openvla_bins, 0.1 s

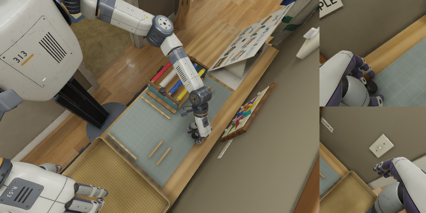R -172 160 333, 2 37 93, 90 41 -18, 96, tips 15 -12 123, 21 106 124, 4 106 125, -13 107 122, -28 104 102. L 162 146 767, -27 52 81, -56 -77 31, 24, tips 15 -20 124, 15 -74 125, 6 -43 74, -10 -40 66, -21 -39 59. Base. Camera 802, -2 -37 -93

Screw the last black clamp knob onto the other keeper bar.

128 128 128 128 128 128 255 128 128 128 128 128 128 128 128 128 128 128 128 128 128 128 128 127 125 140 142 118 70 128 128 128 128 128 128 128 128 128 128 128 128 128 128 128 128 128 128
